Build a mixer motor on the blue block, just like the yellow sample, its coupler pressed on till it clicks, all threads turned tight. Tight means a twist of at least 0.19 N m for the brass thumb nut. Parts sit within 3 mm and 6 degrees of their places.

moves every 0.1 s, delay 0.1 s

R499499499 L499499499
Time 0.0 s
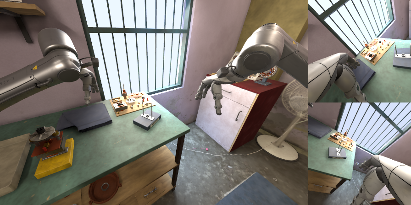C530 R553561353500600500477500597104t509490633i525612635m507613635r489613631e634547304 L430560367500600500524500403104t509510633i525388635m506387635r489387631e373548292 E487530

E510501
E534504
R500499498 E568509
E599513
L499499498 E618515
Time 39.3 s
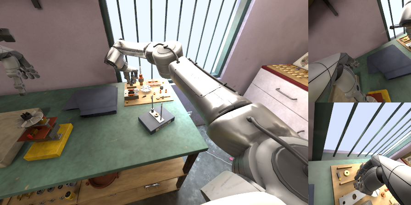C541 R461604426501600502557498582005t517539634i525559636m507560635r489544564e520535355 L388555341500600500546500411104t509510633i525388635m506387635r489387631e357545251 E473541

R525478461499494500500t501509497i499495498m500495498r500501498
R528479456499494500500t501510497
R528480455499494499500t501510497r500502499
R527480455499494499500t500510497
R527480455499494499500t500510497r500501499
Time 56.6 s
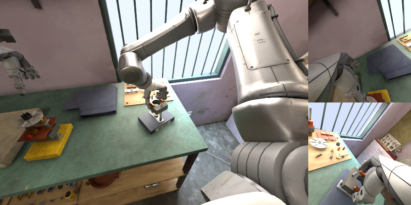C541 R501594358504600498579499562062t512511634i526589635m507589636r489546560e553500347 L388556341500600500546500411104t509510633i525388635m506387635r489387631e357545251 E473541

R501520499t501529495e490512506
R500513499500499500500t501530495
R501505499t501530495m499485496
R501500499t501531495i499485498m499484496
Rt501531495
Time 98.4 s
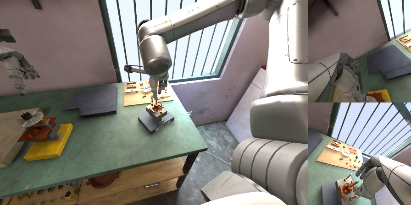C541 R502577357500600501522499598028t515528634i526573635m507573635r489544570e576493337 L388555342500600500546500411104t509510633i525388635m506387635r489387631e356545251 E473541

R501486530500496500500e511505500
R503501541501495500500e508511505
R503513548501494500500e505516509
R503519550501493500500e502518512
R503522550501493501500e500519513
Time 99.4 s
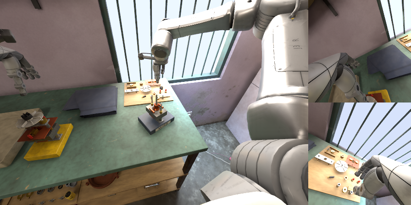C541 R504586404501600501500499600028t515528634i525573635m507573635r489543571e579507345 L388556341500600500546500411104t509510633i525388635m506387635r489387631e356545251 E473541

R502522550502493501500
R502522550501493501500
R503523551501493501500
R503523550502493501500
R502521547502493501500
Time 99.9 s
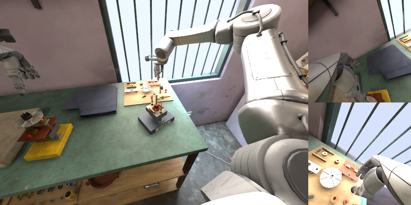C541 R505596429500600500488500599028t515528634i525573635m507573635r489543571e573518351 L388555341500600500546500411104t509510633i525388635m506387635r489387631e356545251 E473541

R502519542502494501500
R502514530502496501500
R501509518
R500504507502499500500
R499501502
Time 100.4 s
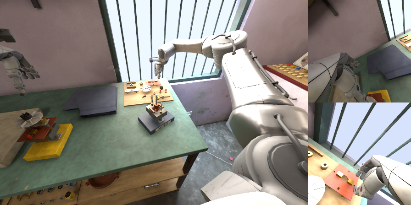C541 R506605448500600501479499598028t515528634i525573635m507573635r489543571e565533357 L388555341500600500546500411104t509510633i525388635m506387635r489387631e356545250 E473541

R499500499
hold
hold
hold
hold
hold
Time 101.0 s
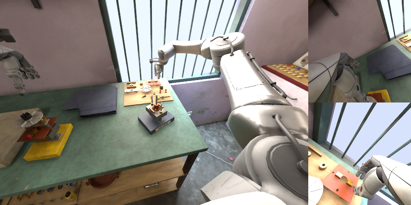C541 R506605450500600502479498598028t515528634i525573635m507573635r489543571e565534357 L388555341500600500546500411104t509510633i525388635m506387635r489387631e356545251 E473541

R499498498
hold
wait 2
R496502497t500502501i500497500m500497500
R492507496500500501500t500503501
R492512496t500501500i500499500m500499500
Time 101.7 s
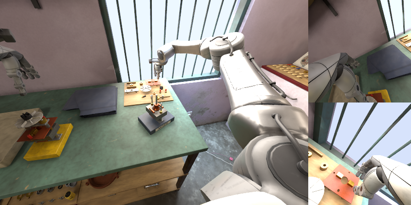C541 R504607449499600502479498598025t515530634i525570635m507571635r489543571e564535358 L388555341500600500546500411104t509510633i525388635m506387635r489387631e356545251 E473541

R495515497t501507498i500496499m500497499r500500499
R498514498t500501500i500499500m500499500r500500501
R499511498r500500501
R500506498
hold
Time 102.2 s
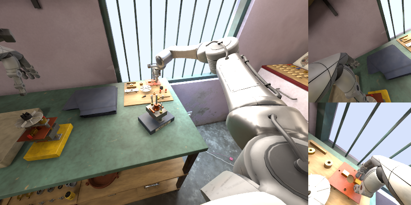C541 R502613448499600502479498598021t515532634i525569635m507569635r489543572e562538358 L388555341500600500546500411104t509510633i525388635m506387635r489387631e357545251 E473541

hold
R500499499
R500499499
hold
Rt500501500
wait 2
R501498498
R502498498
hold
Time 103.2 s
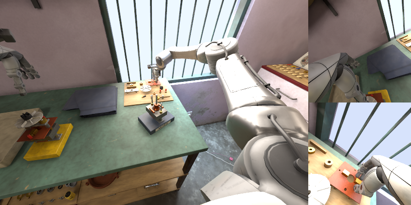C541 R503614448499600502479497598021t515532634i525569635m507569635r489543572e563538358 L388555341500600500546500411104t509510633i525388635m506387635r489387631e357545251 E473541

R501499499
hold
hold
hold
Rt501504500i500497500m500497500
Rt501505500i500495500m500496500
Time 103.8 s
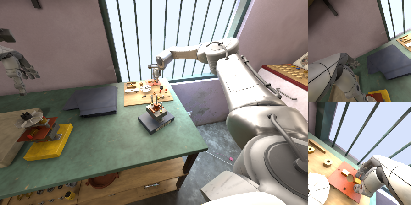C541 R503614449499600502479498598020t516533634i525569635m507569635r489543572e563538358 L388555341500600500546500411104t509510633i525388635m506387635r489387631e357545251 E473541

Rt501505500i500495500m500496500
Rt501505500i500495500m500495500
Rt500502500i500499500m500496500
Ri500498500m501500500
R500499498t501508497i499496498m500498498r500500499
Rt501514495i499493497m499495497r500500497
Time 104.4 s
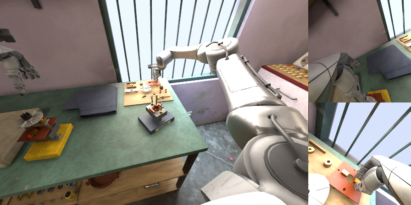C541 R503614449499600502479497598012t516536635i526565636m507564636r489543572e563538358 L388555341500600500546500411104t509510633i525388635m506387635r489387631e357545251 E473541

Rt502518494i499491497m499492497
Rt502517494r500500497
R500498499t501516494r500500497
R500498501t501516495i498491497r500500497
R500499503t501516495r500500497
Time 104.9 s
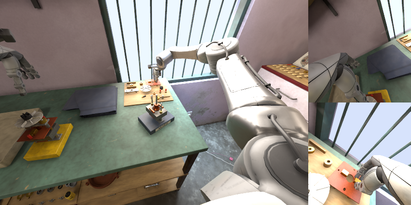C541 R503614449499600502479497598009t517539634i526564636m507564635r489543567e563538358 L388555341500600500546500411104t509510633i525388635m506387635r489387631e356545251 E473541

R501499504t501516495r500500497
R501496503t501517494r500501497
R501491501t501517494r500501497
R500483498t501517494
R500474497t501516494r500501498
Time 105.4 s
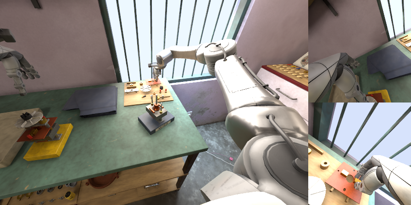C541 R503612451499600502479498598009t517538634i526564636m507563635r489544563e562539358 L388555341500600500546500411104t509510633i525388635m506387635r489387631e357545251 E473541

R500469495500499500500t501516494
R500470489500498500500t501516495r499502499e504483497
R500473480500497500500t501516495
R502475469499496500500t501516495
R503477460499494500500t501516494
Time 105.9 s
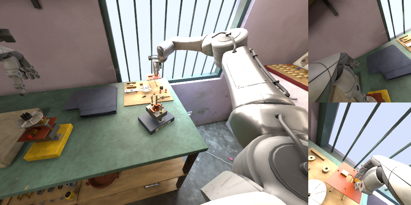C541 R503598445499600503476497597009t517538634i526564636m507563635r489546560e569527355 L388556341500600500546500411104t509510633i525388635m506387635r489387631e357545251 E473541

R503479453499493501500t501516494
R503480449499493501500t501516494
R502481448498493501500t501516495
R502481448498492501500t501516495e525485483
R502482448498492500500t501516495
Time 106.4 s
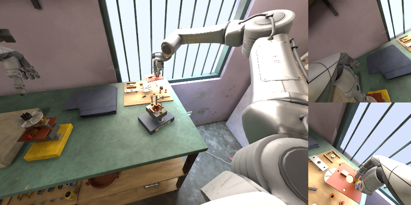C541 R504589423497600502465497594009t517539634i526564636m507563635r489547560e583518347 L388555341500600500546500411104t509510633i525388635m506387635r489387631e356545251 E473541

R502481448498492500500t501516494
R502481448498492500500t501516494
R503481448498493501500t501516494
R502482448498493501500t501516495
R502482448498492500500t501516495
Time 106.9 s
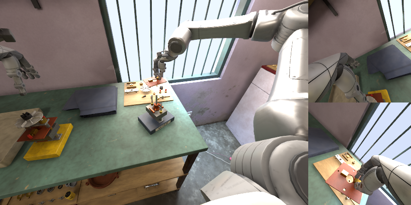C541 R506578394496600501452497588009t517539634i526564636m507563635r489547560e600512335 L388555341500600500546500411104t509510633i525388635m506387635r489387631e356545251 E473541

R502481449498492500500t501516495e517494483
R502482450498492500500t501516495
R502483451498493500500t501516494m500493496
R502490457498494500500t501516494
R501499467499495500500t501516494
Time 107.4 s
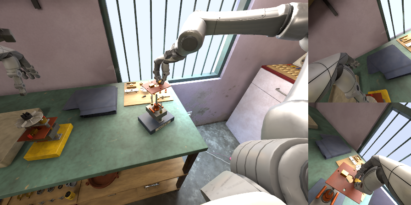C541 R507570371495600500442498581009t517538634i526564636m507563635r489547560e608511327 L388555342500600500546500411104t509510633i525388635m506387635r489387631e356545251 E473541

R500509479499496500500t501516494m499493497
R500519489t501516495
R500522495t501516495
R500517498t501516495
R500509498t501516495
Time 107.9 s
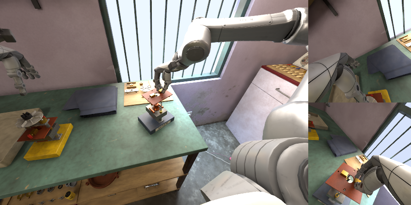C541 R507577361495600498437498578009t517538634i526564636m507563634r489547560e611513326 L388555342500600500546500411104t509510633i525388635m506387635r489387631e356545251 E473541

R500504498t501516495
Rt501516495
Rt501516494
Rt501516494
Rt501516494
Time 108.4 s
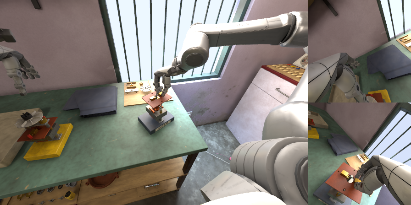C541 R507579361495600498437499578009t517538634i526564636m507563634r489547560e610513326 L388555342500600500546500411104t509510633i525388635m506387635r489387631e356545251 E473541

Rt501516495
Rt500516495
Rt500516495
R500499499499500502500t500516495
R500500500498501504500t500516494
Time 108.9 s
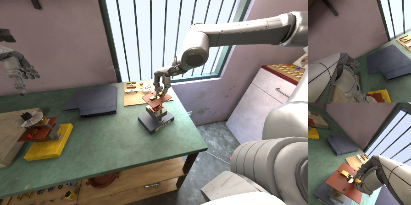C541 R507579361495600498437499578009t517538634i526564636m507563634r489547560e610513326 L388555342500600500546500411104t509510633i525388635m506387635r489387631e356545251 E473541

R501501500498501504500t500516494
R501503499t500516494m500494498
R500504499t500516495
R499504499t500516495
R500503498t500516495m499493497
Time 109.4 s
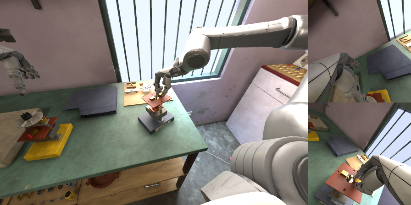C541 R507581361491599496438498578009t517539634i526564636m507564635r489547560e612514326 L388555342500600500546500411104t509510633i525388635m506387635r489387631e356545251 E473541

R500502498t500516494
R500501499t500516494
R500500499t500516494m500493497
Rt500516494
Rt500516494
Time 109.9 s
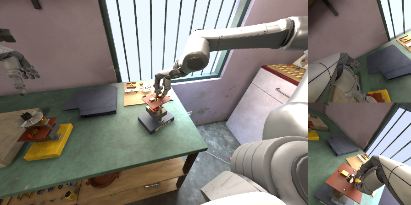C541 R507582361491599496438498578009t517539634i526564636m507564635r489547560e612515326 L388555342500600500546500411104t509510633i525388635m506387635r489387631e356545251 E473541

Rt500516494
Rt500516495
Rt500516495
R500499499t500516495
Rt500516494
Rt500516494
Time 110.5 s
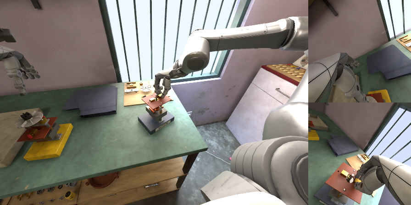C541 R507582361491599496438498578009t517538634i526564636m507564635r489547560e612515326 L388555342500600500546500411104t509510633i525388635m506387635r489387631e356545251 E473541

R500499499t500516494
Rt500516494
R500500499t500516495
R500503499t500516495
R500507498t500516495e496497503
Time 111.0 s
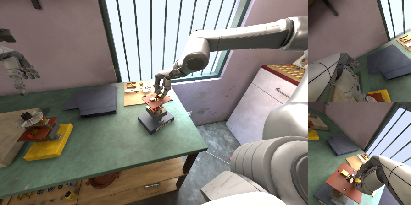C541 R507583361491599496438498578009t517538634i526564636m507564635r489547560e612515326 L388555342500600500546500411104t509510633i525388635m506387635r489387631e356545251 E473541

R500511498501501500500t500516494
R500514499t500516494
R500515499t500516494
R500514499t500516495
R500512498t500516495
